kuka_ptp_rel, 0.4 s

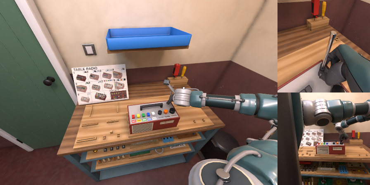R joints 54 99 -73 125 36 -66 132, 437 -462 156, 44 11 -89, 22 -97 -1, 3, tips 14 34 123, 16 59 125, 7 45 63, -10 43 55, -22 42 51. Torso joints 723. Base. Head -31 40. Camera 126 -50 634, 66 -39 -64, -51 -86 0

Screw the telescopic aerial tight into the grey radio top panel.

PTP_REL {A1 3.56, A2 -18.25, A3 3.20, A4 -8.40, A5 7.52, A6 -37.47, A7 27.96}
GRIP(0.0)
SET_torso({t1 3.1})
